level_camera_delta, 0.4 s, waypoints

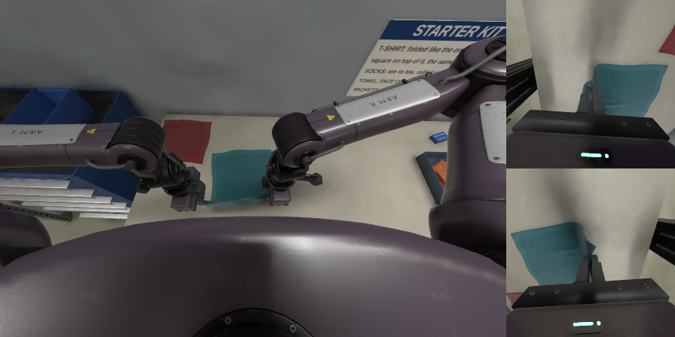R 64 524 168, -5 100 0, 3 0 -100, 5. L -168 522 154, 8 100 0, -3 0 100, 3. Base. Head 0 63. Camera 713, 0 89 45, 100 0 0

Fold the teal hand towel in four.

R500499498500500500498 L500499498500500500498 B501500500 E500500
